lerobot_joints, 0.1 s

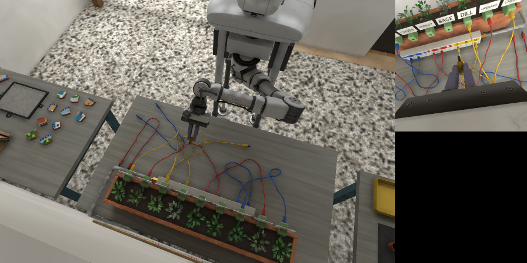R joints -49 107 64 128 99 94 -81, 682 -117 232, 62 -1 -79, -1 -100 1, 13. Torso joints 597. Base. Camera 1095 82 1169, -43 -18 -89, -33 94 -3
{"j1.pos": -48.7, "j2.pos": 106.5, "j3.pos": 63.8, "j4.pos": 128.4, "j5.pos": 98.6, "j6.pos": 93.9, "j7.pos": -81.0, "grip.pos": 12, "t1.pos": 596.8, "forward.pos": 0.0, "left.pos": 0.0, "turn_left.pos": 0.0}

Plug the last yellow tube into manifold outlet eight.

{"j1.pos": -43.5, "j2.pos": 103.7, "j3.pos": 73.7, "j4.pos": 123.4, "j5.pos": 101.2, "j6.pos": 91.0, "j7.pos": -80.9, "grip.pos": 0, "t1.pos": 596.8, "forward.pos": 0.0, "left.pos": -0.1, "turn_left.pos": 0.0}
